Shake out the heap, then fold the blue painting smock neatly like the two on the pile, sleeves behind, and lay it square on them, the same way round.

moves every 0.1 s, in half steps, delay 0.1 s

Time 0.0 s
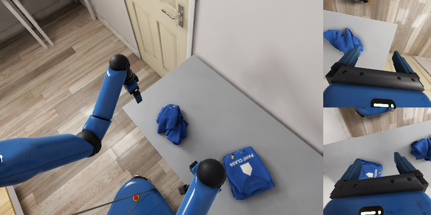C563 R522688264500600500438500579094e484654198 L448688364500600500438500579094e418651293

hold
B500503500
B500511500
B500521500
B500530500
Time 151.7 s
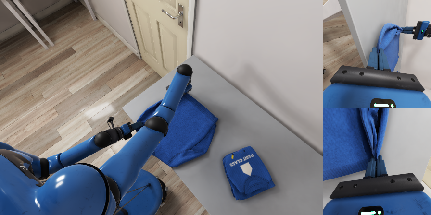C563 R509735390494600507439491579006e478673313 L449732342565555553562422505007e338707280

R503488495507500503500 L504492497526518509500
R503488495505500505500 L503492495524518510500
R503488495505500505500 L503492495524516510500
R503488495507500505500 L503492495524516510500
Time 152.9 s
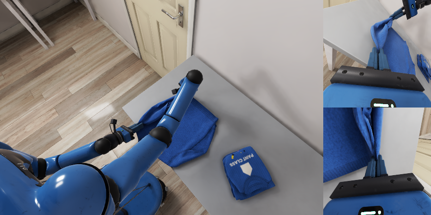C563 R512728386482596523441471575006e481680304 L452728339570540559571454446007e334706280

R506488491507500507500 L506492491528512511500
R506488491510500508500 L504492491526512511500
R506490491510500508500 L505494493526510511500
R507490493509500506500 L505494493527510513500
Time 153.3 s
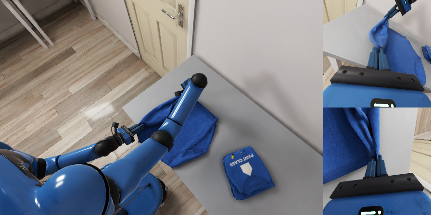C563 R513725384476592530443462573006e483682301 L453726337573533560568476431007e334706280

R509492492509500506500 L506494491527512513500
R506494491509500506500 L506494491526512511500
R506494491509500506500 L505496493528512511500
R507496493508500509500 L505498493529510513500
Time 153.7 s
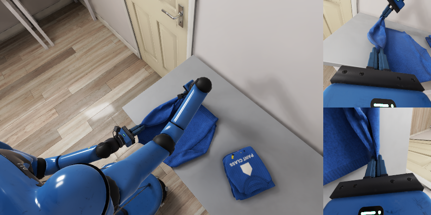C563 R515724382472589536445455570006e484684298 L455725336575528560564495423007e333706280

R505498493508500509500 L505498493527508513500
R507498493509500506500 L505498493525508514500
R506500491509500506500 L505500493525506516500
R506500491510500508500 L504502491526506518500
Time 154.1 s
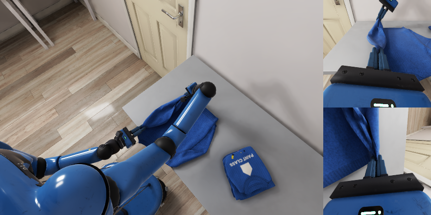C563 R516723381467584542448447567006e485685295 L456724334576523560557521420007e333706280

R506502491510500508500 L504502491525506516500
R506504491509500506500 L505502493527506515500
R506504491509500506500 L505504493527506515500
R506504491510500508500 L505506493525506516500
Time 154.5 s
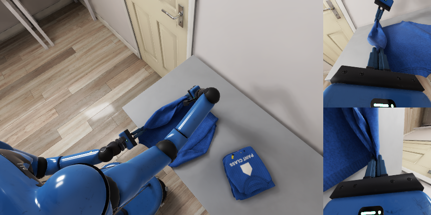C563 R518724378462579548451439562006e486687292 L457725332576520561549544425007e334706281

R507506493510500508500 L505504493525506516500
R507508493509500506500 L505506493525506516500
R505508493509500506500 L505506493525506516500
R503506495509500506500 L503506493525506516500
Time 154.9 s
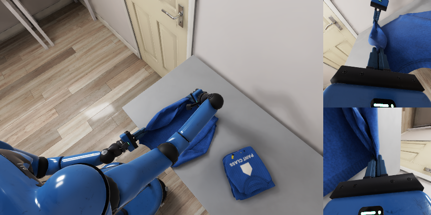C563 R519726377458573553455432558006e488688289 L458727331577517561540563433007e334706281

R502506498509500506500 L501508496526506518500
R500508498509500506500 L502508498528506517500
R500510500510500508500 L502508498527506515500
R500512500508500509500 L500510498526504518500
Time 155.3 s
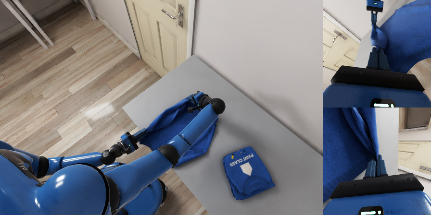C563 R519727376455568558458427553006e488689287 L458728330578514561529578445007e335707282

R500514502507500507500 L500510500528504517500
R498518502509500504500 L500512500528504517500
R498520500509502506500 L500514500528504519500
R498520498507502507500 L500512498526504518500
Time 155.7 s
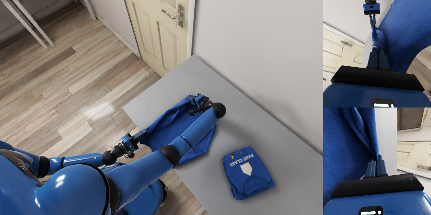C563 R519731377451561562462421548006e489688286 L459731330578512561514592464007e335707282

L500508498514502510500
R500502500 L500502500505500503500
L500500500
hold
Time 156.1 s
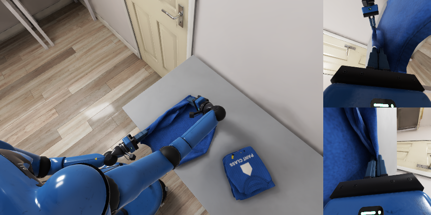C563 R519733377450558564464419546006e489688286 L459732330578511562508596473007e336707282

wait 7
R500498500500500500508
hold
hold
R500500500
R500500500500500500509
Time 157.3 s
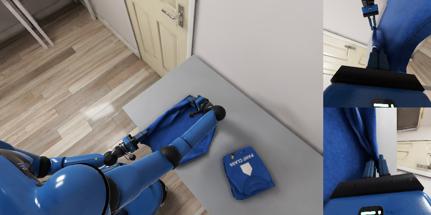C563 R519733377450558564464419546014e489688286 L459732330578511562508596473007e336707282

hold
hold
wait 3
R507496493
R512490486
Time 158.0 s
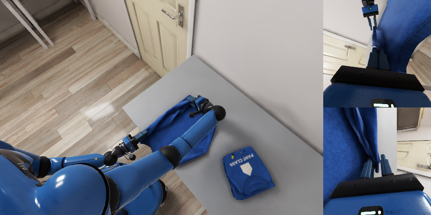C563 R519733376450558564464419546023e490688286 L459732330578511562508596473007e336707282

R513486481
R513484481
R513482483
R514480485500498500500
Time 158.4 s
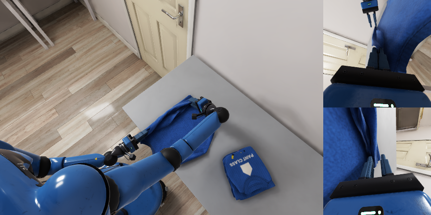C563 R522730373450558564464419546023e490689284 L459732330578511562508596473007e336707282

R513480483493498493500
R513478481483500485500
R509476482479500484500
R507472482479500484500
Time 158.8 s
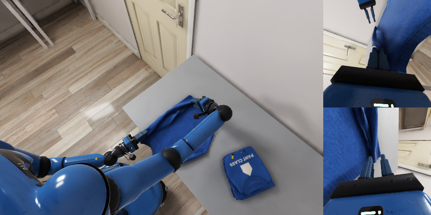C563 R525726369454567559459426552023e490689283 L459732330578511562508596473007e336707282

R509468480478500482500
R509464480478500482500
R507462480479498484500
R505462481479498486500
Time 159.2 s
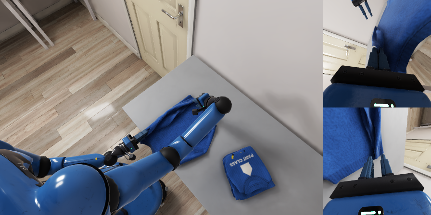C563 R527718364464581547450441563023e489689285 L459732330578511562508596473007e336707282

R504474489486500490500
hold
hold
hold
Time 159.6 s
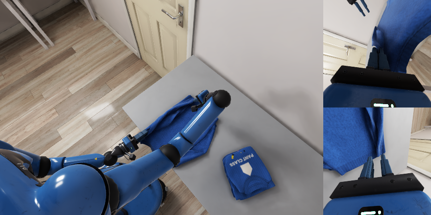C563 R528714362469586540447450568023e490687287 L459732330578511562508596473007e336707282

hold
hold
L500500500500500500507
hold
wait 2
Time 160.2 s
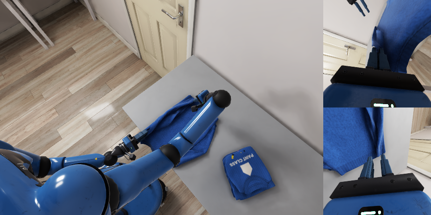C563 R528714362469586540447450568023e490687287 L459732330578511562508596473014e336707282

L500500500500500500507
hold
hold
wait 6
L493498493491506494500
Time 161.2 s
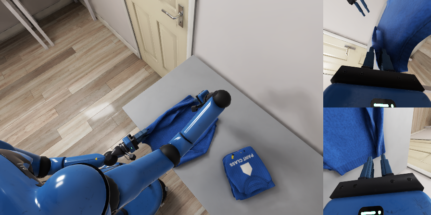C563 R528714362469586540447450568023e490687287 L459732330578511562508596473021e336707282

L486498488484510489500
L481498487481510487500
L483496487479510487500
L485498484479510487500
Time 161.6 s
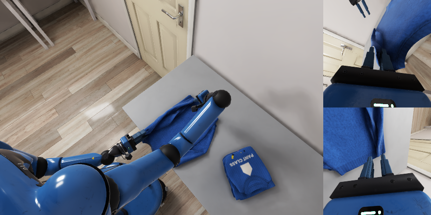C563 R528714362469586540447450568023e490687287 L456732328582511556512592463021e332706281

L485498486479510487500
L485496486481510487500
L485496486481510487500
L483496487479510487500
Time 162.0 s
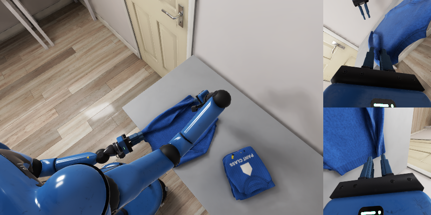C563 R528714362469586540447450568023e490687287 L453732325587511548517584448021e326705279

L485496486482510489500
L490498492489506494500
hold
hold
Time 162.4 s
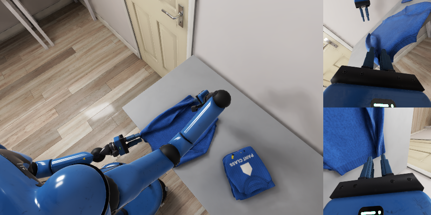C563 R528714362469586540447450568023e490687287 L450731322591511540519575437021e323704276

hold
hold
R501496496502496498500 L498494500489496496500
R505494493503492493500 L498488502479494494500
R504492491505492493500 L498486502474492493500
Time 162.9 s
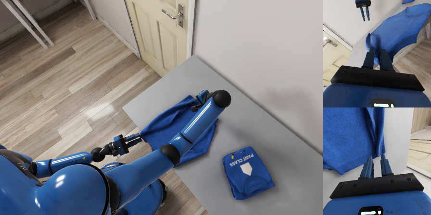C563 R528714362469586540445450567023e490687287 L450731323591511541521572434021e322704276

R504490489505492493500 L496486503470492493500
R504490489504490491500 L496484503466492492500
R502490489504490491500 L494484503466490492500
R500490490504490491500 L495486505466490492500
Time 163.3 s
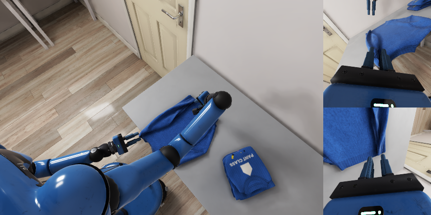C563 R529712360472587541438451561023e490688286 L449727323589516543529555421021e321704277

R500490490504490491500 L495486507466492492500
R500492488505490493500 L493484507466492492500
R498492488505490493500 L493486505466490492500
R496492489504490491500 L493486507466490492500
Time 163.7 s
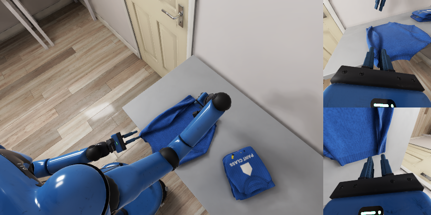C563 R529710358474587542430453554023e489690284 L448724325587522544537531412021e321703276

R496492491504490491500 L492486510468490492500
R494492491506490491500 L491486508468490492500
R492492491506490491500 L491488508466490492500
R492494489505490493500 L492488510466492492500
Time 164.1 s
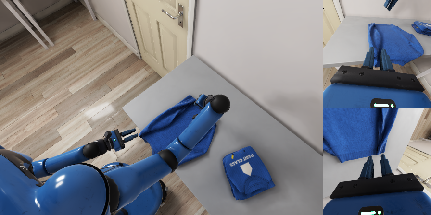C563 R528708355477587544423456547023e487691282 L446721326585528545545506411021e320703275

R492494491505490493500 L492488510468492492500
R492494491504490491500 L492488510468490492500
R490496492504490491500 L492488510466490492500
R490496492506488491500 L490490512468486492503
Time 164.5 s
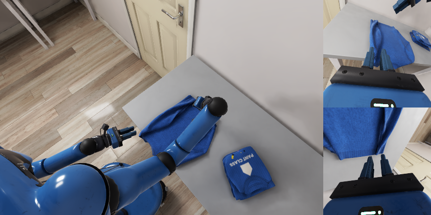C563 R526707353479587545417460539023e485693281 L444719328584534542550480416021e321703273

R488496492508484486500 L489490516474480493500
R486496492507482484500 L487488519476474492505
R484496493509480484500 L486488521476472492500
R482496491509480484500 L484488525478472492507
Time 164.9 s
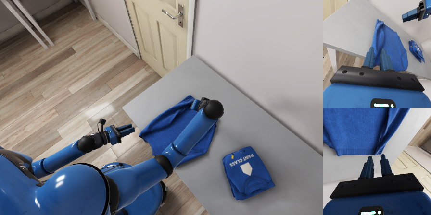C563 R524706351482586547410467527023e482696278 L442717332580539546560460431021e322703273

R480498489509480482500 L485488529478472492500
R477498488509480482500 L483490530478472492500
R475496488509480484500 L481490532478472492500
R474496489509480484500 L482490534476472492504
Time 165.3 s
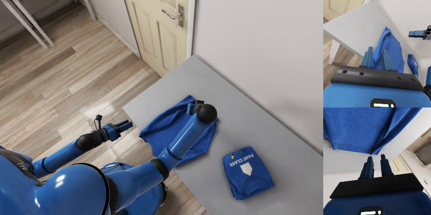C563 R519706349486585551403478511023e477699274 L438714338572543555569445453028e324704274

R472496489509480484500 L480490536476472492500
R470498489509480484500 L478490537478472492503
R468498490509480484500 L479490538478472492500
R465496488509480484500 L479492538477472494500
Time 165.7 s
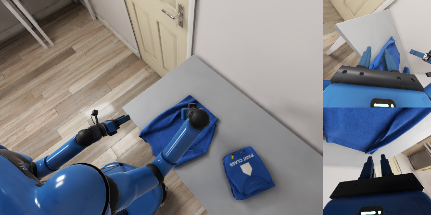C563 R513705347489583555401490494023e471702270 L434712346562549561572434479035e329705275

R465496488509480484500 L479492540477472494500
R465498488507480482500 L479492540478472492504
R465498488507480482500 L479492540478472492500
R463498488509480484500 L479492540478472492500
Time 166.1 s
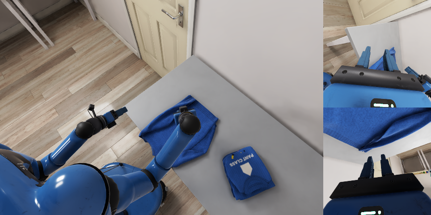C563 R506704344491580559402504479023e465704265 L429710354552557564570429506039e336706277

R463496488509480484500 L477494541476472492500
R463496488509480484500 L477494541476472492505
R461498489509480484500 L479494538478472492500
R462498491509480484500 L481496538478472492500
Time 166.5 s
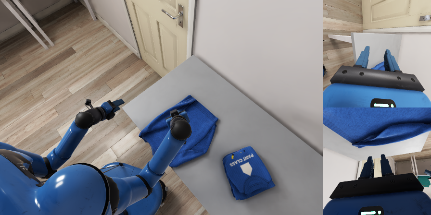C563 R497704342492577563408518465023e458706259 L425709364542565563561428533044e344707282

R464498490509480484500 L479498538477472494500
R464498490509480484500 L480498536477472494504
R462498493509480484500 L480498534476472492500
R464498492509480482500 L480498534478472492500
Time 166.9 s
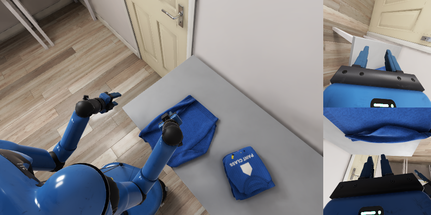C563 R489703340491574567418532453023e451707252 L420709372533574559547433557048e352707290

R466498492509480482500 L481500532478472492500
R464498492510480486500 L483500530480472491504
R466498494508486488500 L483500530484468493500
R467500496508490490503 L481500530489466494500
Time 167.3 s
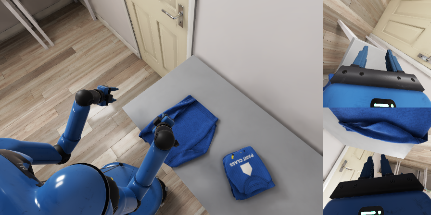C563 R481703338490570570431546444023e446707246 L416709379526581552528442576052e358705298

R465500496509490492500 L483500530491466494500
R465500496509490492500 L483500530491466494504
R465500498508490490500 L481500530491466494500
R465500498508490490500 L483500530490466492500
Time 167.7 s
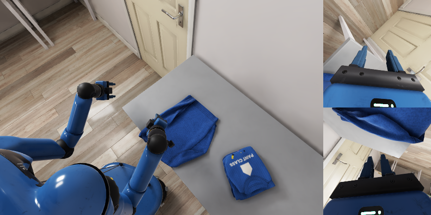C563 R474703337489567574439554442026e441706239 L412709386517584551504448585056e362704304

R463502499508490490500 L483500530490466492500
R463502499508490490500 L483500530491466494504
R462502501509488492500 L483500528491466494500
R462504501509488492503 L483500528491466494500
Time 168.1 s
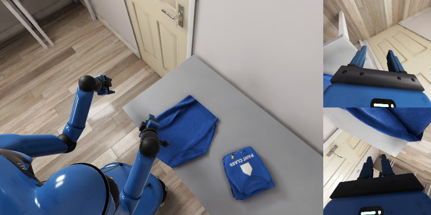C563 R466703337489563577448562441026e438705231 L409709392509587548478455587060e365701310

R462504501508490490500 L485500527491466494500
R462502503508490490504 L485500527490466492503
R460504503509490492500 L485500527490466492500
R460506503509490492500 L485500527491466494500
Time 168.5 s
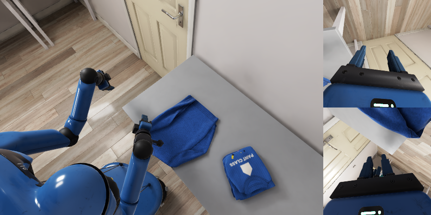C563 R458704338487560579456568441026e438703224 L405709398503590543457462582063e367698317

R458506504506490491500 L485500527491466494500
R458506504506490491500 L484500525490466492504
R458506506509490492500 L486500525490466492500
R458506506509490492503 L486502525489466494500
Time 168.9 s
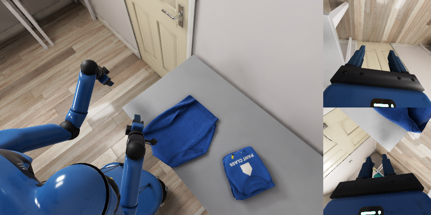C563 R448706339484556582467575443030e441702218 L402709405497593535432472568067e369694324

R456506506508488490500 L486502525489466494500
R457506508508488490504 L486500525491466494504
R459506508508490490500 L486500525490466492500
R457508508508490490500 L486500525490466492500
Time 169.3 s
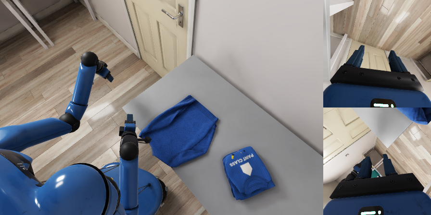C563 R440707340482552583476580445034e447701215 L399710410494596527417480552071e370690331

R455508508509490492500 L486500525491466494500
R455508508509490492500 L488500525491466494504
R457510510508490490503 L488500525490466492500
R455508510508490490500 L488500525490466492500
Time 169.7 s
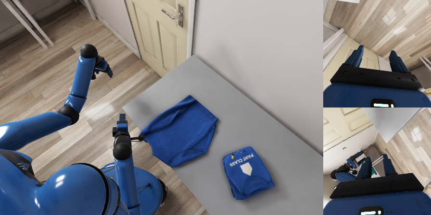C563 R429709342478547585486585449034e453701216 L396710416493598517404489526075e370684339

R455508510506490491500 L488502525491466494500
R455508510507488493500 L488502523493466493503
R453510511509488492500 L488500523492466491500
R453510511508490490500 L488500525490466492500
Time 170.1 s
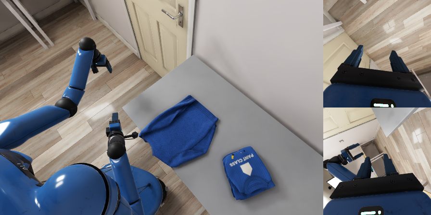C563 R419711345475544586496589454037e457702220 L393711421495600508400495501078e369678346

R453510511508490490503 L490500524491466494500
R463508511507492493500 L491500520493474495500
R483504505 L496500509497488496500
R496500499500498500500 L498498500500496498503
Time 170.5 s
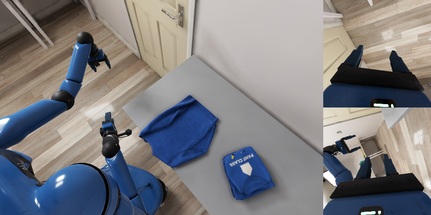C563 R409713348472541587506591459037e459703225 L391711426499600501403500477078e368672352

hold
hold
R500498500
hold
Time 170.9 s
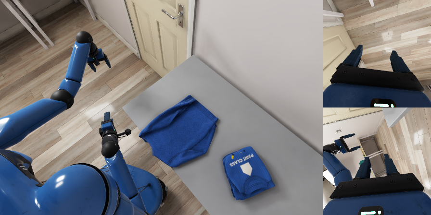C563 R409713347471541587506591459040e459703225 L391711426500600501403500475081e367672352

hold
L500500500
hold
R500500500
hold
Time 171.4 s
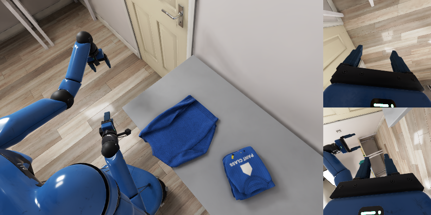C563 R409713347471541587506591459040e459703225 L391711427500600501403500475081e367672352

hold
R500500502
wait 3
B500500499
B500501493
